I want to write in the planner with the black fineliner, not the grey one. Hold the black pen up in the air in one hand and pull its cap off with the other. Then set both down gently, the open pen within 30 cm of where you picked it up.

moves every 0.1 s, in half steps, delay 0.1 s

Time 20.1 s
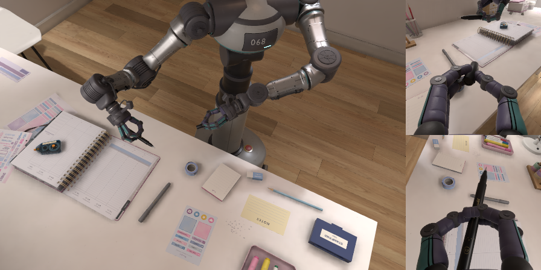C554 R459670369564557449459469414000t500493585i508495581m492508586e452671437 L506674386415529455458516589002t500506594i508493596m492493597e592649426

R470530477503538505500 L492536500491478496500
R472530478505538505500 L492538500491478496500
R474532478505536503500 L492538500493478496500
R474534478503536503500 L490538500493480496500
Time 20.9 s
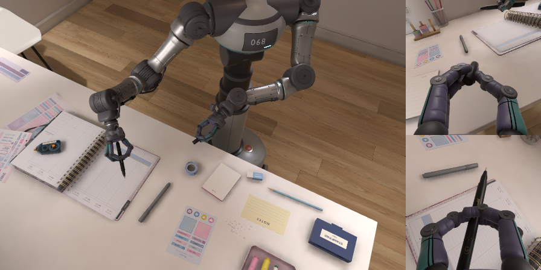C554 R447685359526564427421471446000t500493585i508495581m492507586e456677438 L502690385436526428434529569001t500506594i508493596m492493597e581672437

R480540481505536505500e527518490 L494538501495486497500e469524528
R483542484503532503500e537522481 L496534501497492497500e475516521
R485548486502520502500e540518478 L498530500e482512515
R486550489e533512479 L498524500
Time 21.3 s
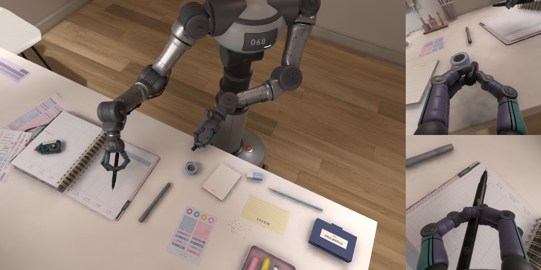C554 R442694355505566425410471468000t500493585i508495581m492507586e462681436 L501698385445525420428533560002t500507595i508494596m492494596e574678443

R493540492e519506486 L500518500
R498528498 L500512502
hold
Rt500512491i500502503m500483481
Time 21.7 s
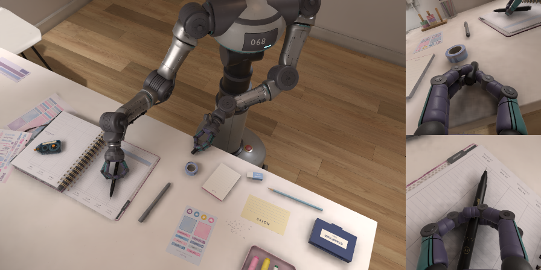C554 R440703354502567425409470471000t500493585i508495581m492507586e467682433 L501703385445525420428533560002t500507595i508494596m492494596e572679445

R500502500t500513490i500501503m500482480
Rt500514488i500500502m500482479
Rt500516486i500498501m500481477
L500502500
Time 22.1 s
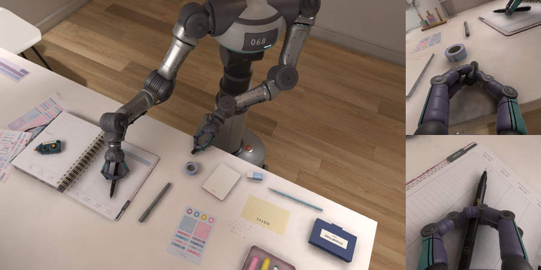C554 R440703354502566425409470471000t500493585i508495581m492508585e467682433 L501703385445525420428533560002t500507595i508494596m492494596e572679445

Rm500481478 L500504500
L500506500
L500506498
L498506498
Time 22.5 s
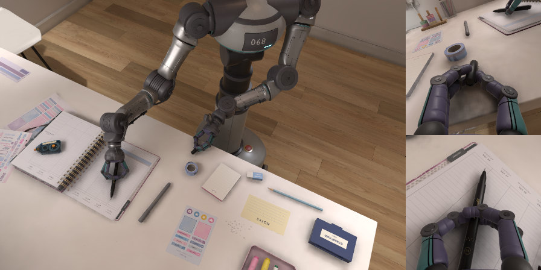C554 R440703354502566425409470471000t500494585i508495581m492508585e467682433 L501703385445524420428533560002t500507595i508493596m492495596e572679445

R500500500 L500500500
Rm500480477
hold
R500500500
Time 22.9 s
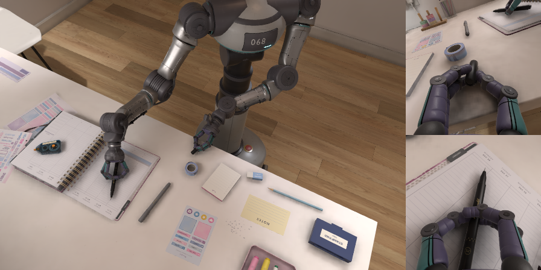C554 R440703354502567425409470471000t500494585i508495581m492508585e467682433 L501703385445524420428533560002t500507595i508493596m492495596e572679445

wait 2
Rt500511493i500499501m500486488 Lt500493497i500507497m500508496
R500500502t500502499i500499500m500497498 Lt500499500i500501500m500502500
Rt500499500i500501500m500500501 Lt500501500i500499500m500499500
Rm500500499
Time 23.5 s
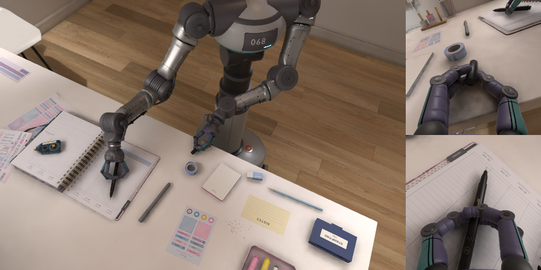C554 R440703354502567425409470471000t500493585i508495581m492508586e467682433 L501703385445524420428533560003t500508595i508493596m492494596e572679445

Rt500499499i500502500m500500499 Lt500500499i500499500m500500499
Rt500499499m500500499 Lt500501499i500499500m500499499
Rt500495500i500505501m500503499 Lt500504500i500496500m500496500
Rt500491500i500513503m500506499 Lt500510501i500491500m500489500
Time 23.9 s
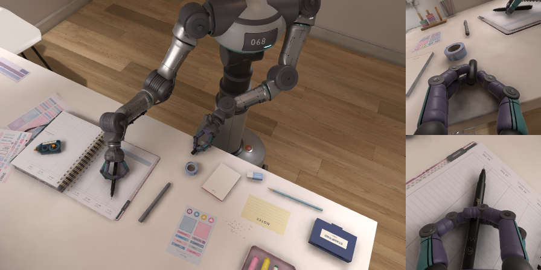C554 R440703354502567425409470471000t500492584i508495580m492511586e467682433 L501703385445525420428533560006t500509595i508491596m492492596e572679445

Rt500486500i500518504m500510498 Lt500514501i500487500m500486500
Rt500482499i500519504m500510499 L500500502t500514500i500492500m500491500
Rt500483500i500514502m500506500 Lt500513500
Rt500485500i500509501m500502500 Lt500512501m500499501
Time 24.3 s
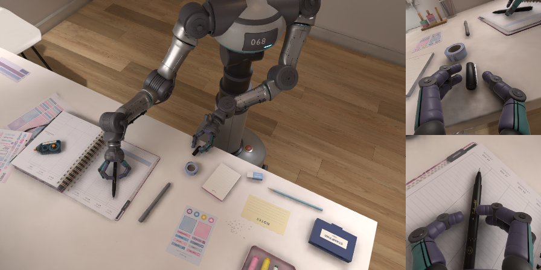C554 R440702354502566425409470471022t500482583i508511584m492519584e467682433 L501703385445524420427533560026t500517595i508480596m492481596e572679445

Rm500499500 Lt500511501
R502506500t500492501 L500502500t500511501
R502498498t500495501 L500494500i500500501
R502488498t500497501 L498486498t500511502
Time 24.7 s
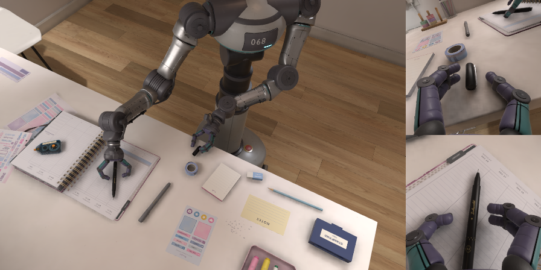C554 R440702354502567425409471471036t500473582i508520585m492521585e466682433 L501703385445524420427533560030t500521595i508480596m492480597e572679445

R502470502t500500501 L498474500
R500456510t500506501 L500464502t500495501
R498448518t500508501 L503454503t500491500
R498444526t500507500 L503448503
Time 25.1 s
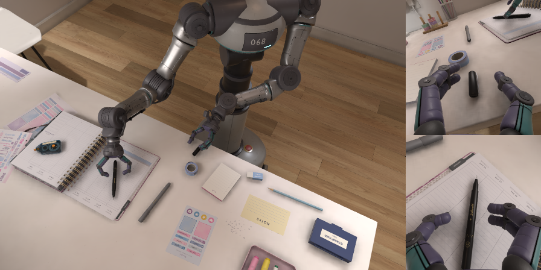C554 R440696355502567425409470471037t500471584i508520585m492520585e466682433 L501698385445525420428533560039t500530597i508479597m492480597e574677442

R499444534t500505500 L505444505t500495500
R500448539 L505444507t500498500
R500456539 L505450507
R499466534 L505460507e510492492
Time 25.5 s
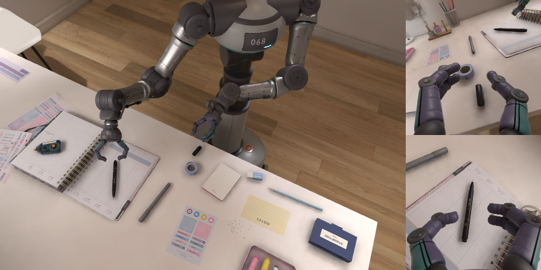C554 R440685361502567425409470471030t500479584i508520585m492520585e463682437 L502686386445525420428533560031t500522596i508480597m492480597e578673438

R500482520 L503478505
L502492502
hold
hold
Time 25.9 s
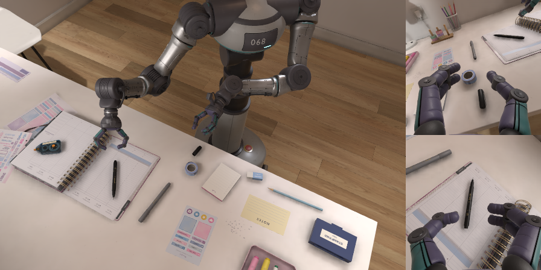C554 R440680366502567425409470471030t500479584i508520585m492520585e462682439 L502681387445525420428533560031t500522596i508480597m492480597e579672437

hold
hold
hold
hold
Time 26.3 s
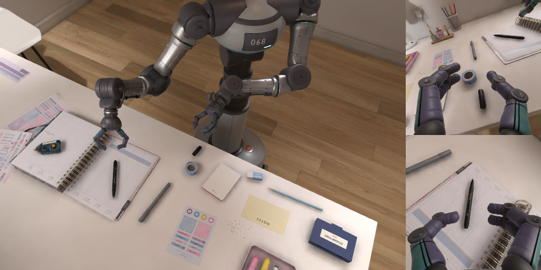C554 R440680366502567425409470471030t500479584i508520585m492520585e462682439 L502681387445525420428533560031t500522596i508480597m492480597e579672437

hold
hold
hold
hold
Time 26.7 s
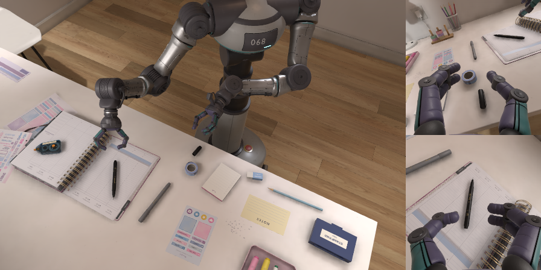C554 R440680366502567425409470471030t500479584i508520585m492520585e462682439 L502681387445525420428533560031t500522596i508480597m492480597e579672437

done
